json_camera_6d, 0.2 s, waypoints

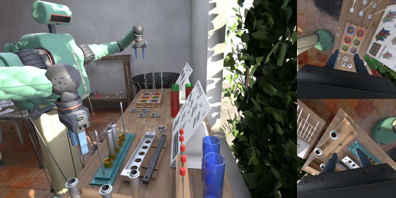R -214 143 544, 7 94 33, -69 -19 70, 58. L -69 -343 1439, 7 94 32, 99 -3 -12, 46. Camera 510, -7 -94 -32
{"right": {"position": [-0.214, 0.143, 0.544], "rotation": [-0.720, 0.278, -0.636, -0.690, -0.191, 0.698], "gripper": 0.058}, "left": {"position": [-0.069, -0.343, 1.439], "rotation": [0.105, -0.330, 0.938, 0.992, -0.032, -0.123], "gripper": 0.046}}

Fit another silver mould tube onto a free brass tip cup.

{"right": {"position": [-0.222, 0.179, 0.508], "rotation": [-0.721, 0.274, -0.636, -0.689, -0.187, 0.700], "gripper": 0.058}, "left": {"position": [-0.069, -0.343, 1.438], "rotation": [0.106, -0.330, 0.938, 0.992, -0.032, -0.123], "gripper": 0.046}}
